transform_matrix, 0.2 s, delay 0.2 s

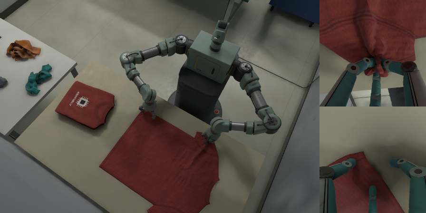R 457 -216 26, 0 0 -100, -47 88 0, 82, tips 0 -49 147, 42 25 146, -42 24 147. L 420 228 15, 0 0 -100, 34 -94 0, 13, tips 0 23 144, 8 7 145, -8 7 145. Base. Camera 1041 162 1506, -39 -20 -90, -50 87 2
right matrix: -0.885 -0.466 -0.003 0.457 -0.466 0.885 0.000 -0.216 0.003 0.001 -1.000 0.026; gripper: 0.082; thumb: 0.000 -0.049 0.147; index: 0.042 0.025 0.146; middle: -0.042 0.024 0.147
left matrix: 0.940 0.342 -0.001 0.420 0.342 -0.940 0.001 0.228 -0.001 -0.001 -1.000 0.015; gripper: 0.013; thumb: 0.000 0.023 0.144; index: 0.008 0.007 0.145; middle: -0.008 0.007 0.145
base: 0.000 0.000 0.000

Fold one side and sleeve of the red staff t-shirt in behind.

right matrix: -0.885 -0.466 -0.003 0.457 -0.466 0.885 0.000 -0.216 0.003 0.001 -1.000 0.018; thumb: 0.000 -0.050 0.147; middle: -0.042 0.025 0.147
left matrix: 0.940 0.342 -0.004 0.420 0.342 -0.940 0.003 0.228 -0.003 -0.004 -1.000 0.010; gripper: 0.029; thumb: 0.000 0.006 0.135; index: -0.027 0.015 0.119; middle: 0.027 0.016 0.120
